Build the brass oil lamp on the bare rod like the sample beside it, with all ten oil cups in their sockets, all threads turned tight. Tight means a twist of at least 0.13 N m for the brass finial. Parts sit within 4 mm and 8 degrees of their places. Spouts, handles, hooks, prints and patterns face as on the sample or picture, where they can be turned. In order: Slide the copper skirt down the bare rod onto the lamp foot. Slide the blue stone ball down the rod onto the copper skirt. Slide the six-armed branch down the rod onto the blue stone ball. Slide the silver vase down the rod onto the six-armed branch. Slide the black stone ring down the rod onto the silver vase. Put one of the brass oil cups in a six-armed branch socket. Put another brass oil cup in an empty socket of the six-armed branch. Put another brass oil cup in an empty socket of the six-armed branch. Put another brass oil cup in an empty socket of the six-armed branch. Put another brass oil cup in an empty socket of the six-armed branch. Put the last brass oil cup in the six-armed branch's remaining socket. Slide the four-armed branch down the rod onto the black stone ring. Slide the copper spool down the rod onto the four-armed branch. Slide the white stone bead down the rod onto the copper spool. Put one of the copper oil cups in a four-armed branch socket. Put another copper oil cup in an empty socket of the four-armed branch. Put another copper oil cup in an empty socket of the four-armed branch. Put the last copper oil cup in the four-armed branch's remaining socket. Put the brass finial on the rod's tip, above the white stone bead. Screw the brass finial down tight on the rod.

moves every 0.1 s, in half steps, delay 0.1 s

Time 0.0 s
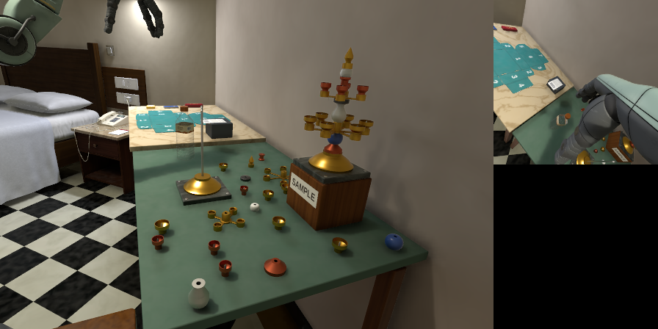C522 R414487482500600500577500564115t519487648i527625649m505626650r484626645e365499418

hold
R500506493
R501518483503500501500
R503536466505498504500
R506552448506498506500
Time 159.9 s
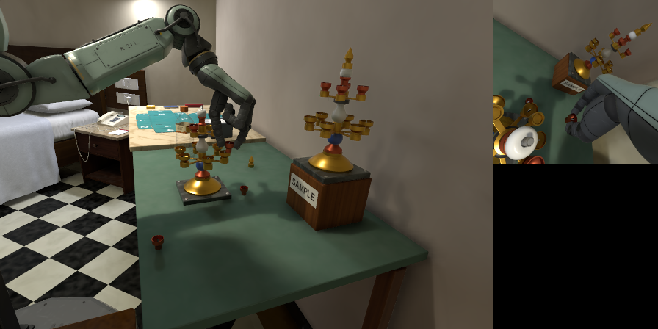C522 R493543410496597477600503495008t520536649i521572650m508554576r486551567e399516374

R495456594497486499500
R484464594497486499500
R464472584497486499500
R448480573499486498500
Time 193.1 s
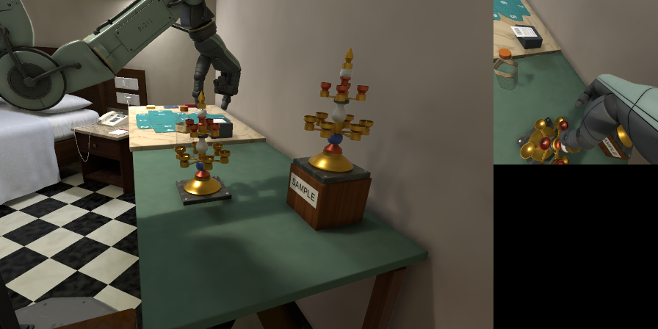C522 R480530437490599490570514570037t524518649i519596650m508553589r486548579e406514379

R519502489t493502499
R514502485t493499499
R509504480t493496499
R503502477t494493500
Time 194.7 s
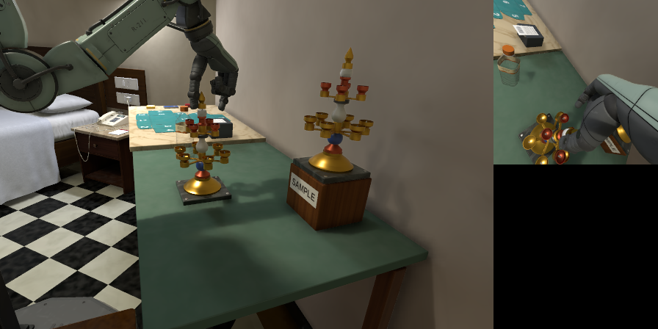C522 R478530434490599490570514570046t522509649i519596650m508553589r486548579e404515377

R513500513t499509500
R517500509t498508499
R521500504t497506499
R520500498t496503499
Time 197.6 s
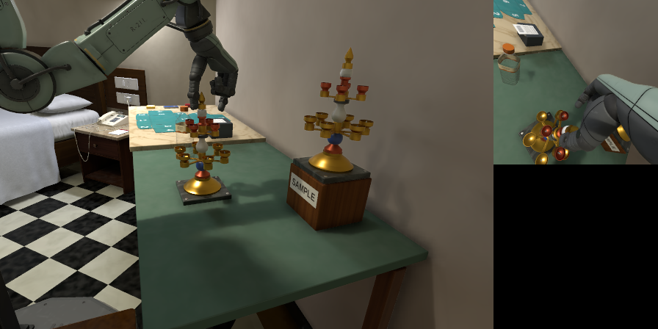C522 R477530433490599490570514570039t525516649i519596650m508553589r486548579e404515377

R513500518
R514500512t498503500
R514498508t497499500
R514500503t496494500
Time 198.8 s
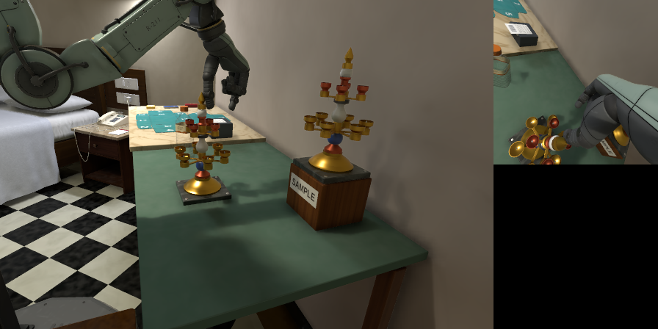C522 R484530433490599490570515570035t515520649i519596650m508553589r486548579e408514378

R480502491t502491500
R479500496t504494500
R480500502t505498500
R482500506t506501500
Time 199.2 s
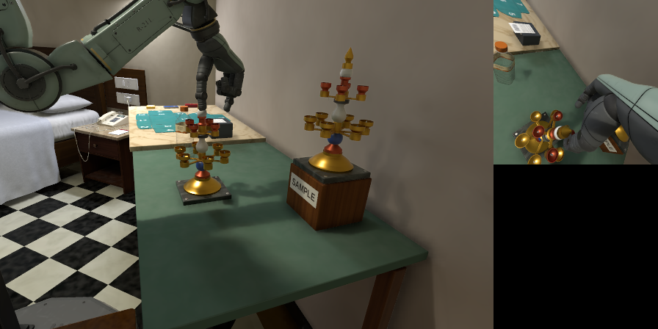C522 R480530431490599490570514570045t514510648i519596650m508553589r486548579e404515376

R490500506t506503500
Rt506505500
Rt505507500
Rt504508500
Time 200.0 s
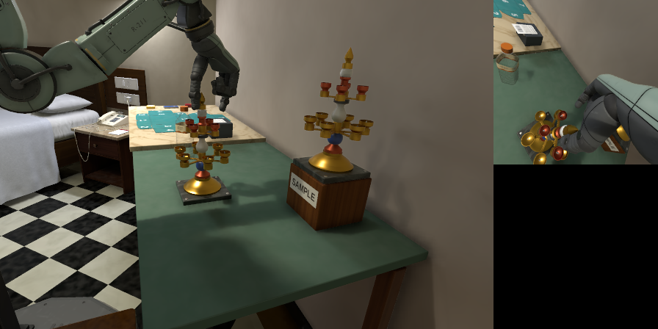C522 R478530431490599490570514570045t520510648i519596650m508553589r486548579e404515376

R497498511t503514500
R498498515t502515500
R500500516t501516499
R503500517t500516499
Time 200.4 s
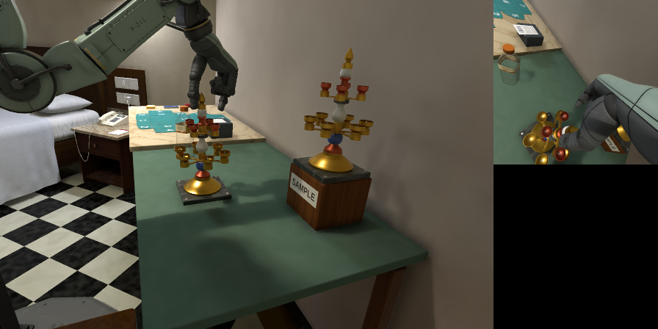C522 R477530433490599490570514570042t523513649i519596650m508553589r486548579e403515376

R508500514
R511500510t496508499
R507500508t496502499
R509498507t495499500
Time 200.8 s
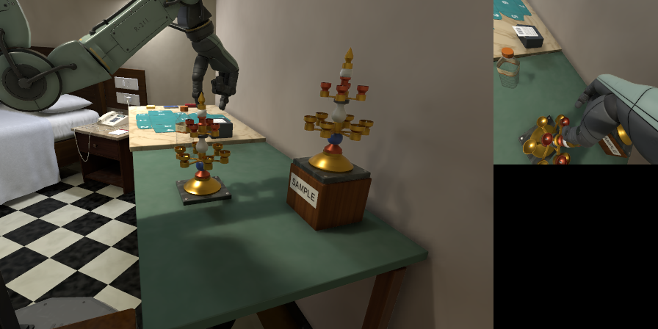C522 R478530436490599490570514570028t523527648i519596650m508553589r486548579e405514378

R510500506t495496500
R512500505t495495500
R513500502t495494500
R511500498t496494500
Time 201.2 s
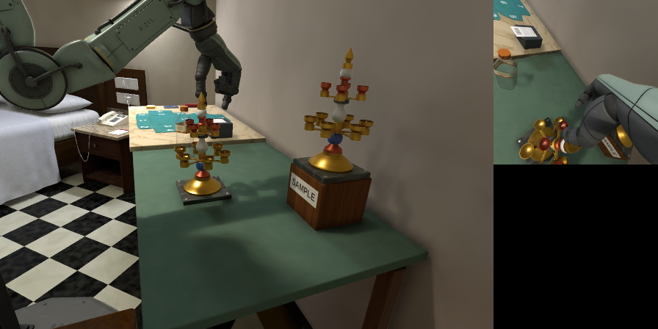C522 R480530438490599490570514570032t520523648i519596650m508553589r486548579e407514379

R511502496t496494500
R512502493t496494500
R512502488t495494500
R509502488
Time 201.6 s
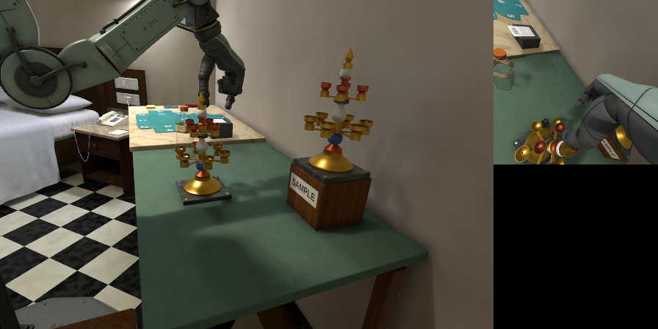C522 R482530437490599490570514570035t521520648i519596650m508553589r486548579e408513380

R507502484t494493500
R504502484
R500502481t495492500
R497502483t498492500
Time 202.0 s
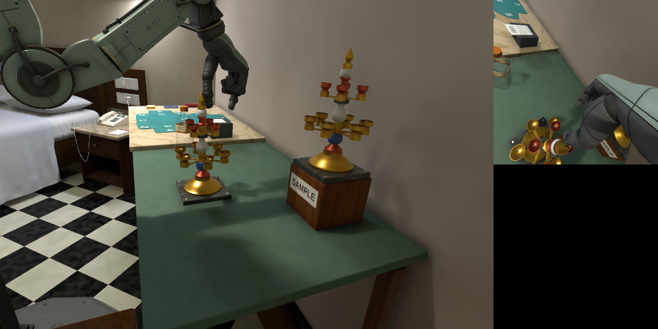C522 R484530436490599489570515570036t517519648i519596650m508553589r486548579e409513379

R494502485t500492500
R493502488t502493500
R491502489t504494501
R488500491
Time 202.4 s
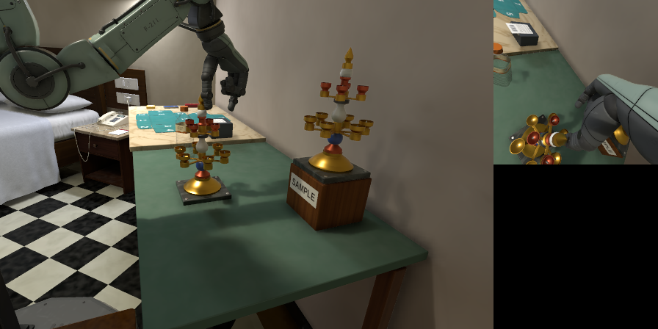C522 R484530433490599490570514570040t514515648i519596650m508553589r486548579e408514378

R487500494t506497501
R486500497
R485500498t508500500
R484502500t508501500
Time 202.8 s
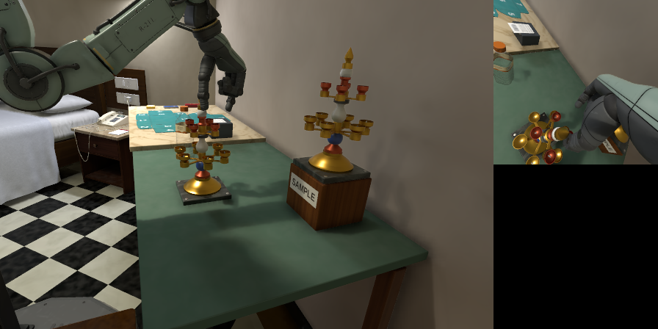C522 R482530431490599490570514570043t514512649i519596650m508553589r486548579e406514377

R486500504t507503500
R488500507t506505500
R489500509t505507500
R491500512t505509500
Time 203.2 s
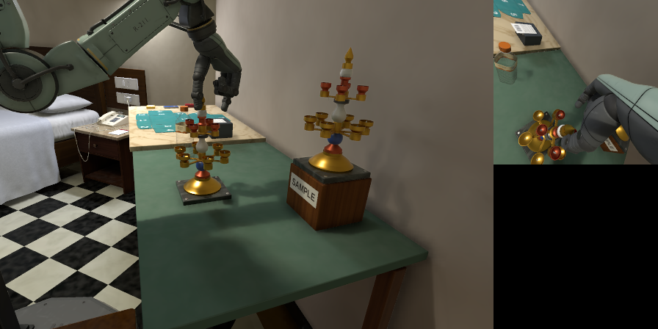C522 R479530431490599490570514570046t518509649i519596650m508553589r486548579e404515376

R492500514t505511500
R495498515t504512500
R499498514t503513500
R504500514t501512499
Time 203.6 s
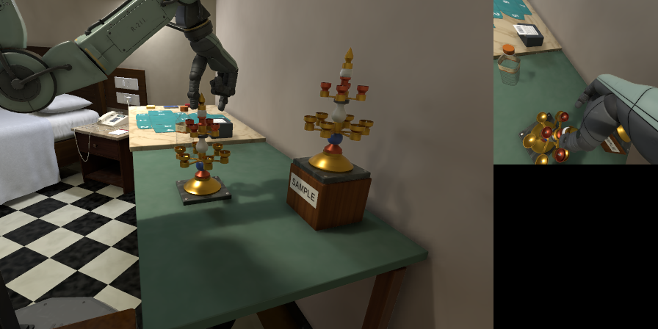C522 R477530433490599490570514570043t523512649i519596650m508553589r486548579e404515377

R505500513t501512499
R507500512
R509498511
R510500508t498503500
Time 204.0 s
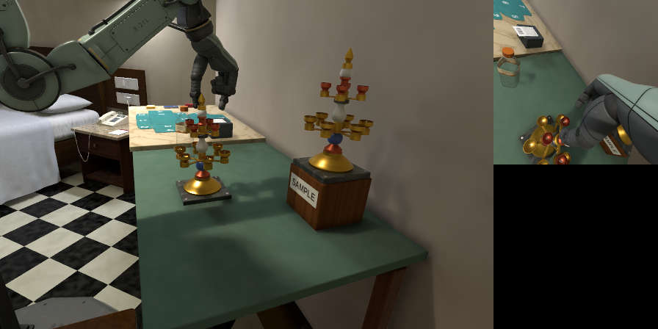C522 R478530436490599490570514570032t525523648i519596650m508553589r486548579e405514378

R509500507t496496500
R509500504t496493500
R510500501
R511500498t496495500
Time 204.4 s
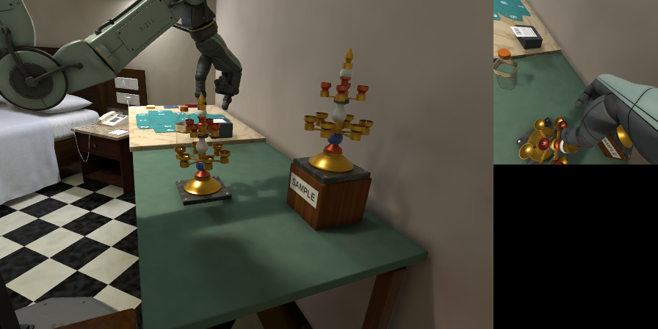C522 R480530437490599490570514570034t523521648i519596650m508553589r486548579e407514379

R511498496t494495500
R512498493
R514498492t491497500
R513498487t489497500
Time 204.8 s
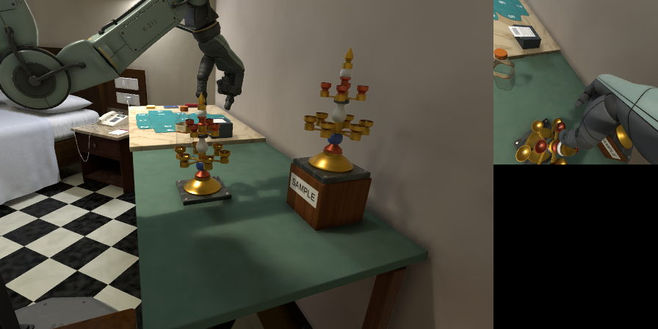C522 R482530437490599490570514570038t526517648i519596650m508553589r486548579e408514379

R511498484t487497500
R510500482500498500500t485496500
R505502481t485494499
R500504481
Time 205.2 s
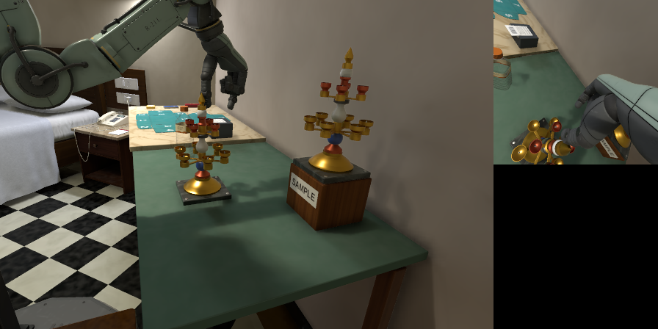C522 R484530436490599490571514569035t520520649i519596650m508553589r486548579e409513379

R495502484t496494500
R494498490t505499500
R495498491t508502500
R493500492t508503500
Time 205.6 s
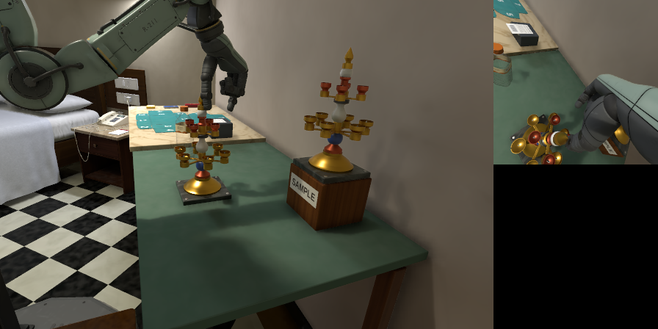C522 R483530432490599490570514570041t512514648i519596650m508553589r486548579e407514377

R490500494t507502501
R488500495t507501501
Rt508499501
Rt509496501
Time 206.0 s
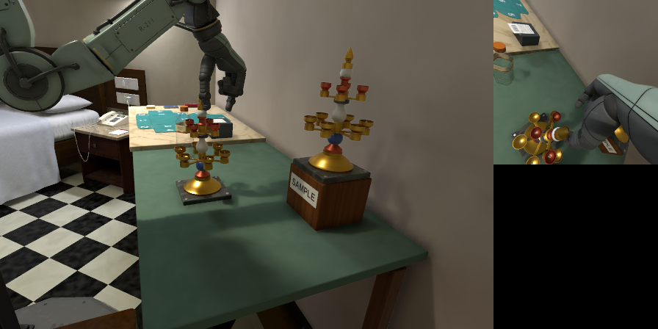C522 R482530431490599490570514570035t515520648i519596650m508553589r486548579e406514377

Rt510495501
Rt511495501
Rt511495500
R496502498t506501500i500497500
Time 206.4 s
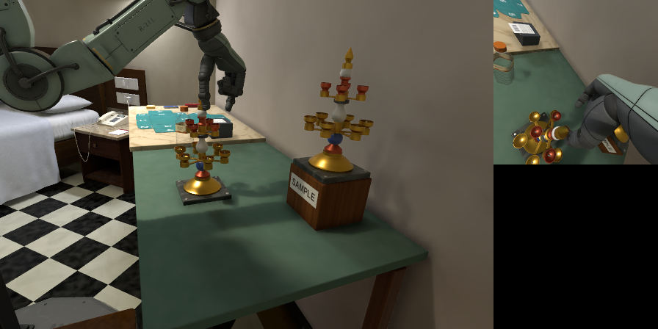C522 R483530431490599490569514571036t516519649i519596650m508553589r486548579e406514377

R500502488t504506500i500494500
R491500485t503509500i500491500
R462500490t501509500i500490500
R449500496503496501500t501499500i500498500
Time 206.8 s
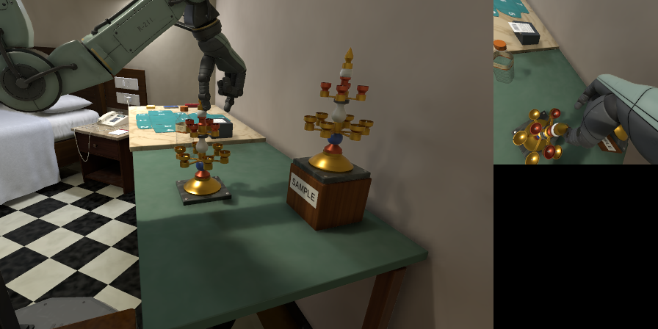C522 R482530429490599490569514571026t519526648i519590650m508553589r486548579e406514376

R460500496510486501500t505500500i501494499m500500498r500500498
R477500497514478501500t509504500i501489498m500500496r500500496
R491498496514476501500t505512499i502487498
R496498493514474501500m500500496r500500496
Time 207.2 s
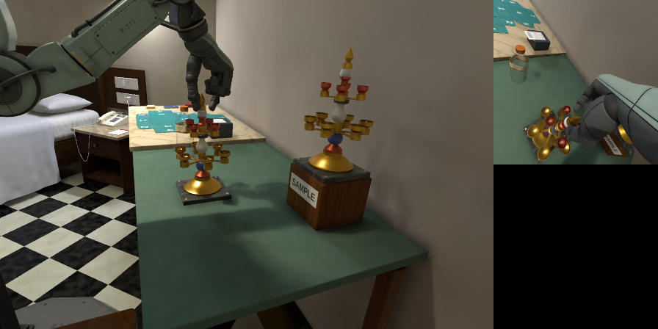C522 R474530427491600496560508579014t517532648i521578649m508553586r487548577e399516372

R498498492516474500500t503510498i501494499m500500496r500500497
R499500494514478501500t501495501i498508502m500500503r500500505
R499500498507488500500t501493502m500500503r500500506
Rt500492502i498509502
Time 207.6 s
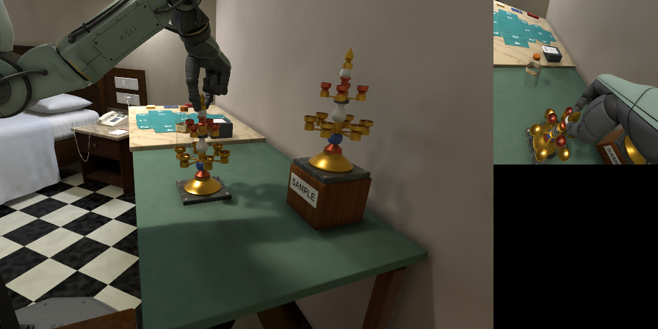C522 R474530426491599505545499589011t519534648i521577649m508552585r487548577e399516370

Rt500498501i499503501m500500503
Ri500500501
Rt500507500i500496500
Rt500508499i501493499
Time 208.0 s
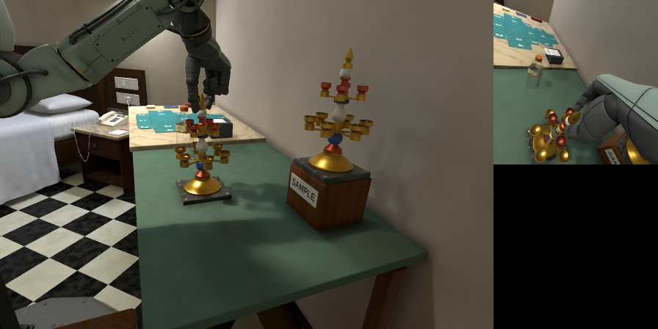C522 R474530426491599505545499589018t519530649i520583651m508552588r487549580e399516370

Rt500507499i501492499
Rt500506500i501494500
Rt500499500i501496500
Ri501495500
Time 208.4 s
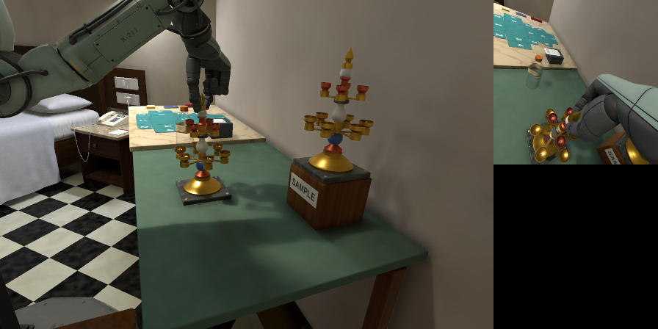C522 R474530426491599505545500589007t519537649i521574650m508552589r487549580e399516370

Rt500505499i500497499
R500500500t501514497i501489497m500500498r500500498
Rt502521494i503483494m500500496r500500496
Rt502521493i503482493
R500500500500506500500t502521493i503481493m500500496r500500496
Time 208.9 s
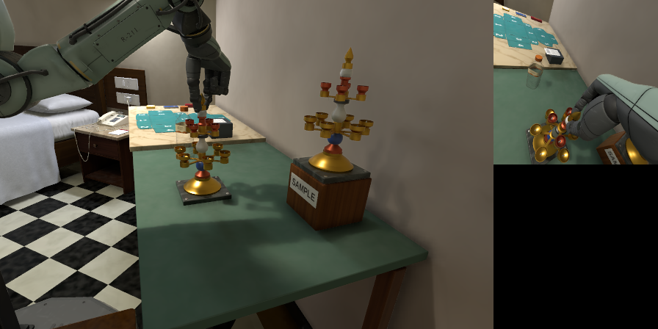C522 R474530426491599505545500589005t519538649i521572650m508553587r487549578e399516370

R500500500500520500500m500500496r500500497
R502498499500530500500i503480493m500500496r500500497
R501498497500534500500t504522493m500500496r500501497
R501500497500536500500t505523493i504479492m500500496r500501497
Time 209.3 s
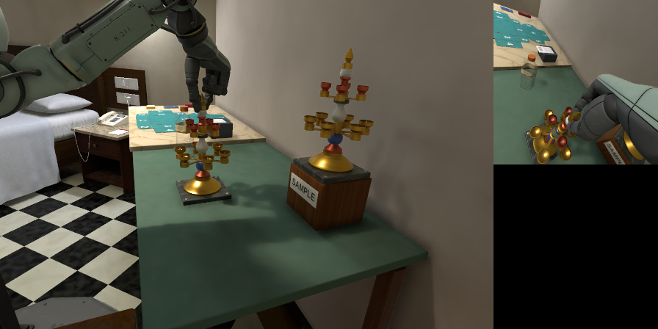C522 R473530426491599506556500583004t517539649i521572650m508553582r487549573e396516370

R501500497500536500500m500500496r500501497
R501500497499536498500i503480492r500501497
R499500498499536498500t508522493m500501498
R501500497500532500500
